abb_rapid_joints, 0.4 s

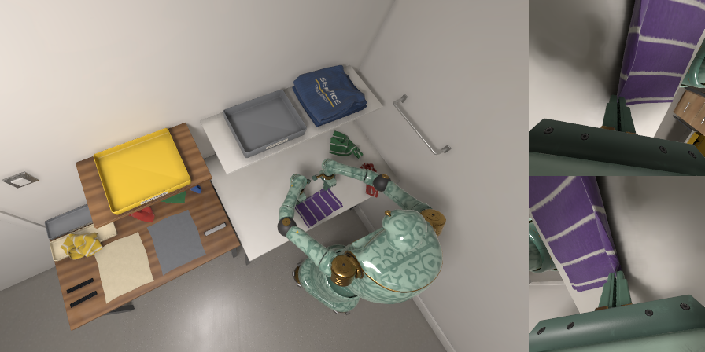R joints 70 6 -71 57 111 -120 -4, 509 -59 776, -30 -1 -95, 95 4 -30, 2. L joints 77 24 -88 70 120 -106 -8, 500 149 776, -29 -1 -96, -96 -3 29, 2. Torso joints 284. Base. Camera 178 654 2344, 33 -23 -92, -43 -90 7
T_ROB_R: MoveAbsJ [69.8,6.3,-71.4,56.6,110.7,-120.3,-4.0], vmax, fine, tool0;
T_ROB_R: g_MoveTo 2.3;
T_ROB_L: MoveAbsJ [77.2,23.8,-88.1,70.5,119.7,-106.2,-8.0], vmax, fine, tool0;
T_ROB_L: g_MoveTo 2.2;
Set_torso [283.9];
Set_base [0.0,0.0,0.0];

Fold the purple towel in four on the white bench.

T_ROB_R: MoveAbsJ [71.5,-1.5,-69.5,38.1,105.5,-116.1,-16.4], vmax, fine, tool0;
T_ROB_R: g_MoveTo 3.1;
T_ROB_L: MoveAbsJ [76.3,18.1,-86.9,57.4,119.0,-106.7,-15.0], vmax, fine, tool0;
T_ROB_L: g_MoveTo 3.1;
